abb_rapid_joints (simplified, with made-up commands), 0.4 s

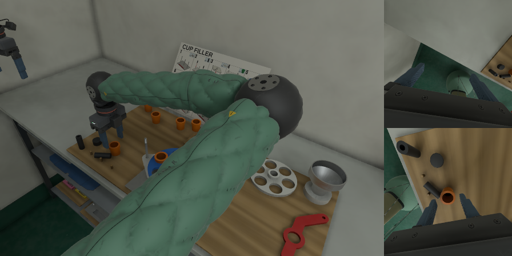R joints 108 28 -110 110 -79 74 2, 690 0 73, 0 0 -100, 97 -24 0, 55. L joints 114 64 -101 107 103 -97 43, 714 405 237, 0 0 -100, 0 -100 0, 110. Torso joints 525. Base. Camera 167 -450 647, 75 24 -62, 33 -94 4
T_ROB_R: MoveAbsJ [107.9,28.2,-109.7,110.4,-79.0,74.3,1.6], v10, fine, tool0;
T_ROB_R: g_MoveTo 55.1;
T_ROB_L: MoveAbsJ [114.2,64.1,-100.5,107.4,103.0,-97.4,43.1], v10, fine, tool0;
T_ROB_L: g_MoveTo 110.0;
Set_torso [525.2];
Set_base [0.0,0.0,0.0];

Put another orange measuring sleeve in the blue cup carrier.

T_ROB_R: MoveAbsJ [107.1,28.2,-110.4,110.8,-80.6,73.4,2.9], v40, fine, tool0;
